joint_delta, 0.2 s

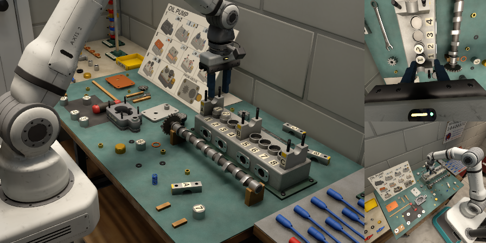R joints -5 31 96 1 53 -86, 618 52 163, 1 1 -100, -100 -1 -1, 41. Torso joints 483. Base. Camera -135 -857 709, 50 72 -48, 83 -56 1

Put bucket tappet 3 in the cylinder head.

R452453558495494546503 B500500500
